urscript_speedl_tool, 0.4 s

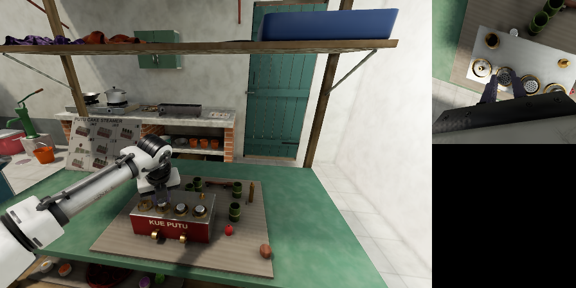R -175 399 454, -13 94 31, 92 0 38, 28. Base. Head 20 24. Camera 540, 0 41 91, 100 0 0

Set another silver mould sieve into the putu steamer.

speedl(in_tool([-0.013, 0.002, 0.032, 0.01, -0.02, 0.00]), a=5)
rq_move(197)
set_base([0.000, 0.000, 0.000])
set_head([0.00, 0.00])
